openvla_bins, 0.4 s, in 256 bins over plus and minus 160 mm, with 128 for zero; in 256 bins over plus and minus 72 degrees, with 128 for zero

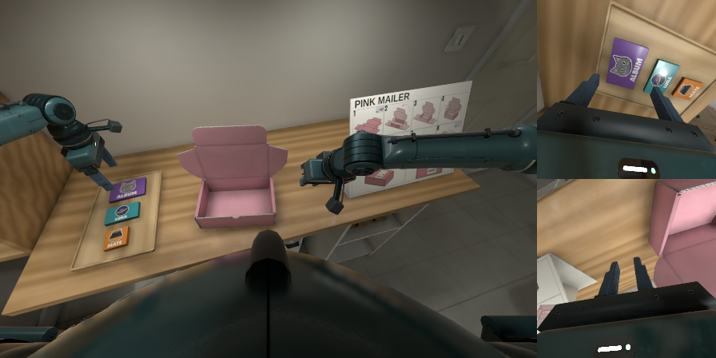R 112 8 538, -25 25 94, -97 -1 -25, 26. L -468 -14 579, -1 64 77, 38 71 -59, 90. Base. Head 0 50. Camera 532, 0 -64 -77

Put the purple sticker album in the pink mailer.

128 128 128 128 128 128 60 130 134 139 128 129 129 208 128 128 128 128 128
